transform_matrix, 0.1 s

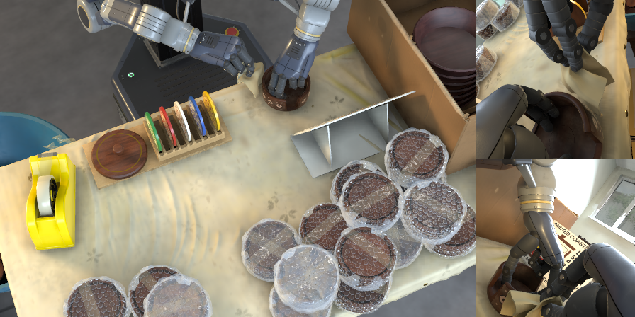R 467 -40 80, 42 44 -80, 61 52 60, 0, tips 15 35 124, 23 44 124, 6 46 125, -10 43 56, -22 42 51. L 508 35 25, 0 0 -100, -50 87 0, 43, tips 15 -24 124, 21 -89 125, 4 -75 126, -10 -37 59, -21 -37 55. Camera 1363 -508 1408, -46 22 -86, 46 89 -2
right matrix: -0.676 0.606 0.418 0.467 0.735 0.518 0.437 -0.040 0.048 0.603 -0.796 0.080; gripper: 0.000; thumb: 0.015 0.035 0.124; index: 0.023 0.044 0.124; middle: 0.006 0.046 0.125; ring: -0.010 0.043 0.056; little: -0.022 0.042 0.051
left matrix: -0.865 -0.501 0.000 0.508 -0.501 0.865 0.001 0.035 -0.001 0.001 -1.000 0.025; gripper: 0.043; thumb: 0.015 -0.024 0.124; index: 0.021 -0.089 0.125; middle: 0.004 -0.075 0.126; ring: -0.010 -0.037 0.059; little: -0.021 -0.037 0.055

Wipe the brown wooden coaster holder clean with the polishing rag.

right matrix: -0.676 0.607 0.418 0.467 0.735 0.518 0.437 -0.041 0.049 0.603 -0.796 0.078; thumb: 0.019 0.067 0.109; index: 0.018 0.031 0.117; middle: 0.004 0.031 0.115; ring: -0.011 0.043 0.056; little: -0.022 0.042 0.050
left matrix: -0.866 -0.501 -0.002 0.509 -0.501 0.866 0.002 0.034 0.001 0.003 -1.000 0.023; gripper: 0.053; thumb: 0.015 -0.018 0.124; index: 0.021 -0.088 0.125; middle: 0.004 -0.074 0.125; ring: -0.010 -0.037 0.060; little: -0.021 -0.038 0.054
